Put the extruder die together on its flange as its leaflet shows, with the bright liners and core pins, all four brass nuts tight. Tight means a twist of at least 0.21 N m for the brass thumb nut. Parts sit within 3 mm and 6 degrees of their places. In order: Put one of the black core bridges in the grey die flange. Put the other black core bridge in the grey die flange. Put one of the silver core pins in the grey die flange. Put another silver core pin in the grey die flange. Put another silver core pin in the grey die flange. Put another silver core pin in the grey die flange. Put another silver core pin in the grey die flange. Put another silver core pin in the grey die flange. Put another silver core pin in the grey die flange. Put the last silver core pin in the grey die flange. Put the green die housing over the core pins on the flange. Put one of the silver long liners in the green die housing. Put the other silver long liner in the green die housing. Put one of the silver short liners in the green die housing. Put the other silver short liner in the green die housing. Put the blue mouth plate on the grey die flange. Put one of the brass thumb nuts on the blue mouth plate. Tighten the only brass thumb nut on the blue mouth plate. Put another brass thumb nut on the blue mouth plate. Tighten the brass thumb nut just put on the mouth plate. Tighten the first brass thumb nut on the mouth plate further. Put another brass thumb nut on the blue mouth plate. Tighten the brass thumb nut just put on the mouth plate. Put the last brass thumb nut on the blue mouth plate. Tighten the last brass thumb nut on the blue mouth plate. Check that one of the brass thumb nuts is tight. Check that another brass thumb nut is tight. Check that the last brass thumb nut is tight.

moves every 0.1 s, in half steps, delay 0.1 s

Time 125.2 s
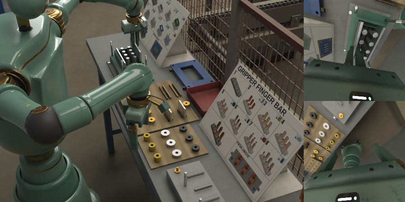C537 R488710476500600500474500403110e434657427 L477732654499600505406500467008e413678683

hold
hold
L499498498
L499504498
L499508498501500502500
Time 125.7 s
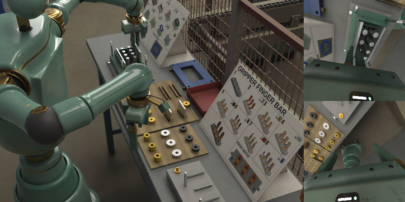C537 R488710476500600500474500403110e434657427 L477733654499600505406500467008e413678683

L497508499
L499504496
L502500493
L502500495497500499500
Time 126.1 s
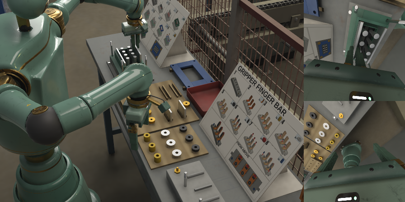C537 R488710476500600500474500403110e434657427 L477735654498600505406499467008e413678683

L499502498495500498500
L497504503492500497500
L499506503
L500506504
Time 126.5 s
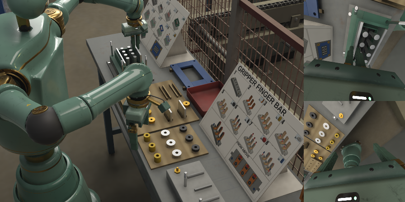C537 R488710476500600500474500403110e434657427 L477737654499600501406500467008e412678683

L501506504
L501508502
L501508502
L501508502
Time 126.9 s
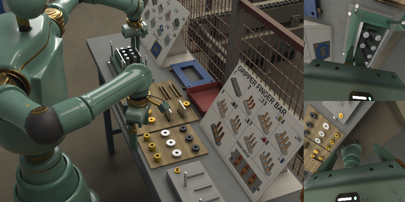C537 R488710476500600500474500403110e434657427 L477739654499600501406499467008e412678683

L501508502
L501508502
L501508502
L501508502
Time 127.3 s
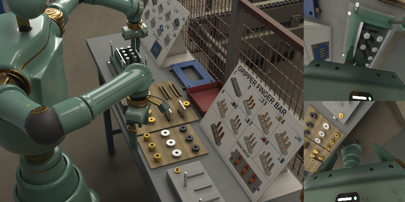C537 R488710476500600500474500403110e434657427 L477741654499600501406499467008e412679683

L501508502
L501508502
L501508502
L501506502
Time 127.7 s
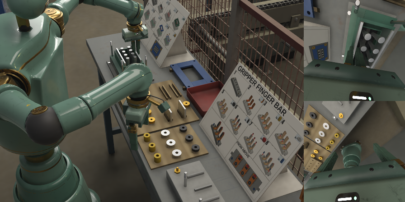C537 R488710476500600500474500403110e434657427 L477743654499600500406499467008e412679683

hold
hold
L500498500500500500500
hold
hold
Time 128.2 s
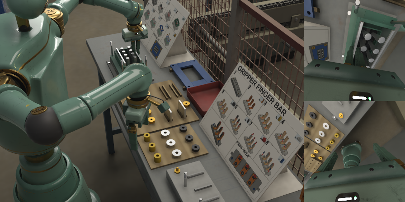C537 R488710476500600500474500403110e434657427 L477744654499600500406500467008e412679683

hold
L500496500
hold
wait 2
L500498500500500500515
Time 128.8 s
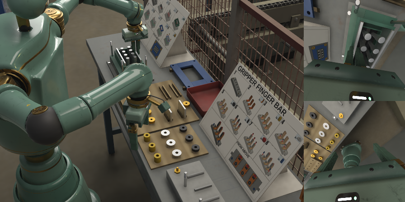C537 R488710476500600500474500403110e434657427 L477744654499600500406499467008e412679683

L500498500500500500504
L497498499
L498484501
L502468499
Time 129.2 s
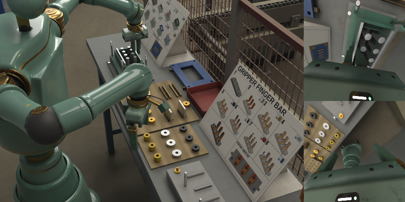C537 R488710476500600500474500403110e434657427 L477743654499600500406499467012e412679683

L508452477
L517444450502500499512
L526458423
L533476403500502500500
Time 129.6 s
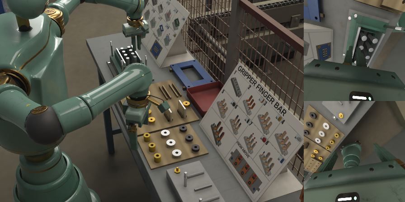C537 R488710476500600500474500403110e434657427 L479734649500600501406500467013e415678683

L537488393
L537494393
L536496395e590490450
L537498393
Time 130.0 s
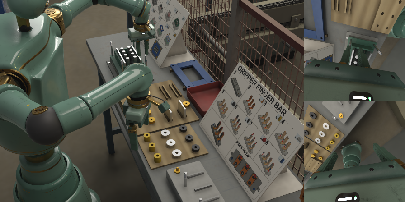C537 R488710476500600500474500403110e434657427 L487731628500600501405500467024e433677676

L537498391
L537500391
L537500393
L537502393499502498500
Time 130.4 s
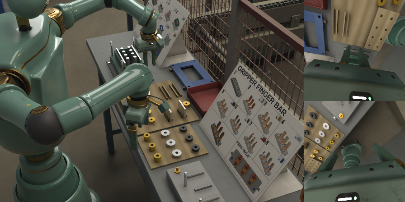C537 R488710476500600500474500403110e434657428 L496731605499600501405500467024e452675662

L537506393
L538512395
L537520397
L537528397
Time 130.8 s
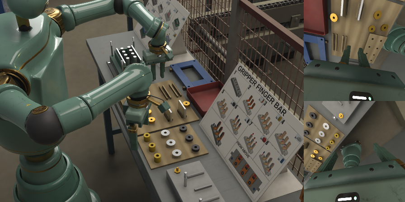C537 R488710476500600500474500403110e434657428 L503732585500600501405500468024e466675644

L533542405497502499500
L530556419
L521562449
L509554479
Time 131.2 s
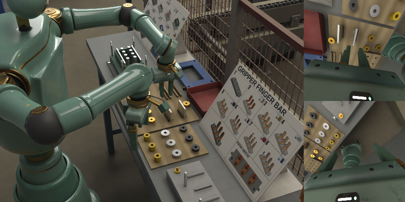C537 R488710476500600500474500403110e434657427 L511741562499600501405499469024e474681624

L501534497
L501514504
hold
hold
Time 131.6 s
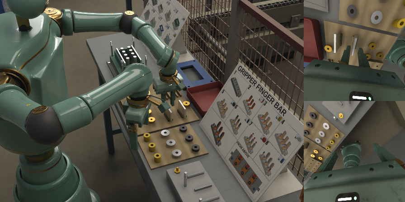C537 R488710476500600500474500403110e434657428 L512749559500600500405500469024e474686620

L498500501
hold
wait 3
L499512503500498500500
L499522503500494500500
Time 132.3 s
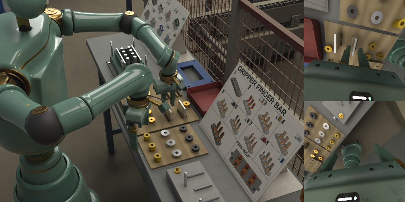C537 R488710476500600500474500403110e434657427 L512749559500600500405500469024e474686621

L499524503
L500518500
L500510500
hold
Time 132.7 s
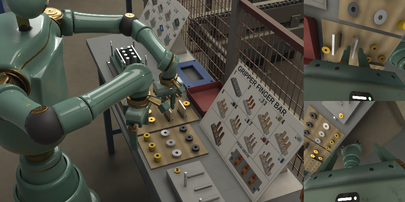C537 R488710476500600500474500403110e434657427 L512754560500600500406500466024e473688620

hold
L498498501499500498476
hold
L498500501500500500500
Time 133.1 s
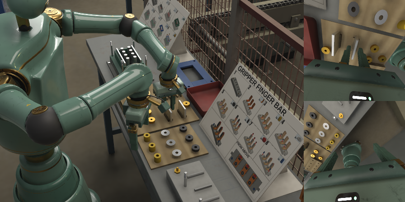C537 R488710476500600500474500403110e434657427 L512754560500600500406500467009e473689621

hold
L500496500
L498482501
L497460503
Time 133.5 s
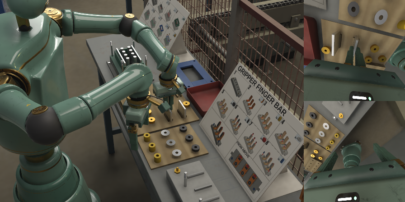C537 R488710476500600500474500403110e434657427 L512754560500600500406500467007e473689621

L492432512500496500500
L481412523500488500500
L469412540500480500500
L457424560501474502500
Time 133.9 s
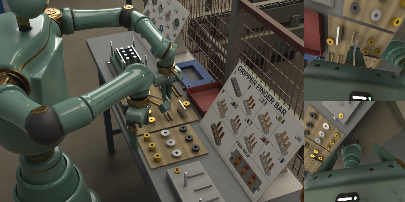C537 R488710476500600500474500403110e434657427 L510739563501600500408501461007e473681625

L450442574501468502500
L446454581501464502500
L445466584499462503500
L448476585499462503500
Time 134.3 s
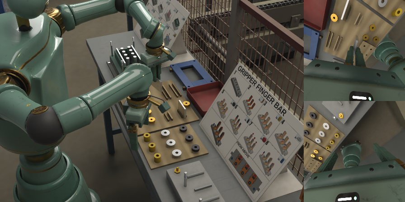C537 R488710476500600500474500403110e434657427 L501729576501600500417501444007e467671641

L448484587501462502500
L449488589501462502500
L452494586501462502500
L453496587501462502500
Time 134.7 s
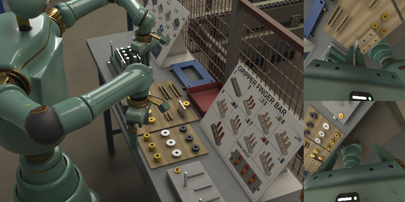C537 R488710476500600500474500403110e434657427 L489725597500600500438500421007e455668658

L455498589500462500500
L456498590500462500500
L461498591501462502500
L461500593501460502500
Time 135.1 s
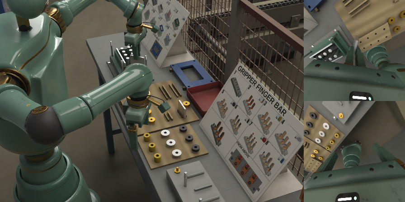C537 R488710476500600500474500403110e434657427 L480725615501600500462500407007e439669672

L463500592500462500500
L465500591500462500500
L468500592501462502500
L469500596501462502500
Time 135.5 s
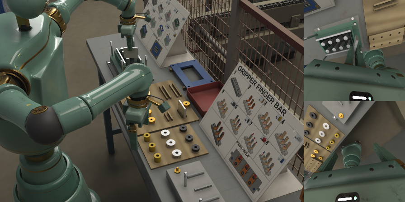C537 R488710476500600500474500403110e434657427 L472725635500600500489500401007e419674681

L471500595500462500500
L472502597500462500500e423528507
L474502596502462499500e434530502
L478506591500464500500
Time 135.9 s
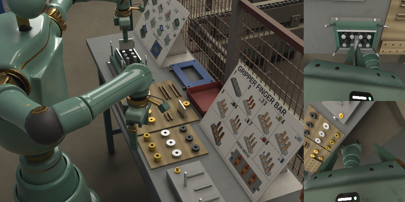C537 R488710476500600500474500403110e434657427 L466725655500600499516499401007e402680684

L484512569501474502500
L489518543503484501500
L495514519502492499500
L498506505
